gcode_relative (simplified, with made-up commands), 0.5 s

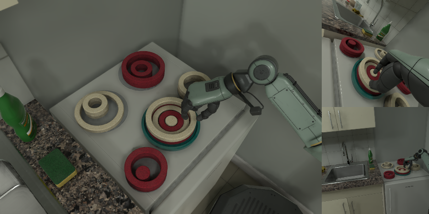R 517 49 940, 14 9 -99, 81 57 17, 13, tips 19 34 148, 20 79 151, 8 52 89, -13 49 80. Base. Camera 358 485 1614, 32 -49 -81, -81 -59 3

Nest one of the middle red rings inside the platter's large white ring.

G91 G1 X-8.8 Y108.6 Z0.7 A-3.5 B4.8 C0.2 S13.6
